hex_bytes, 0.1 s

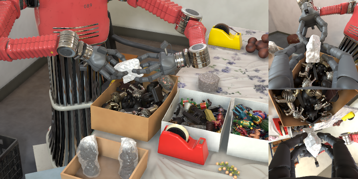R -33 790 1487, 79 55 26, -5 -36 93, 24, tips 19 -22 145, 18 17 145, -18 25 146, -18 -27 146. L 24 785 1479, -96 27 3, 1 -7 100, 52, tips 19 34 146, 18 -35 146, -18 -34 147, -18 34 147. Camera 1042, 1 51 86, 100 -2 0

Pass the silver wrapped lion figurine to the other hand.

8088017F0800800800EE88008008008008008008008008008008008007FE7FB7F3800800800978800800800800800800800800800800800800
